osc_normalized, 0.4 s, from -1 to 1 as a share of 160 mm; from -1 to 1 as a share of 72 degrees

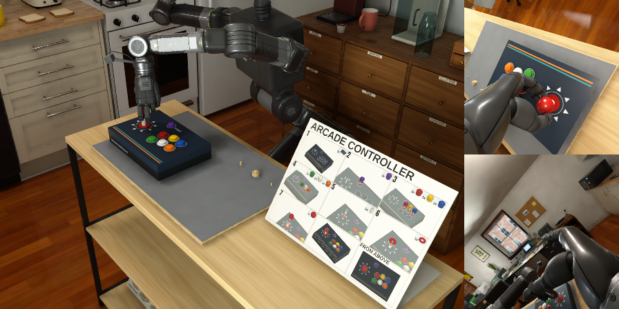R 396 -116 468, 34 94 -3, 93 -33 16, 96, tips 15 -12 123, 21 106 124, 4 106 125, -13 107 122, -28 104 102. L 598 183 117, -11 -36 -93, -25 -89 38, 26, tips 15 -25 124, 24 -67 126, 6 -64 125, -10 -40 59, -21 -40 53. Camera 1040 1644 909, -39 -75 -54, -89 46 0

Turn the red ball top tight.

[0.000, 0.006, 0.000, 0.000, 0.000, 0.000, -1.00, 0.000, 0.000, 0.000, 0.000, 0.000, 0.000, 0.000, 0.000, 0.000, 0.000, 0.000, 0.000, 0.000, 0.000, 0.000, 0.014, 0.000, -0.001, -0.001, 0.000, -0.628, 0.77, -0.006, 0.009, 0.003, 0.000, 0.000, 0.000, 0.002, -0.008, 0.001, 0.001, -0.007, -0.013, -0.004, -0.010, -0.013]
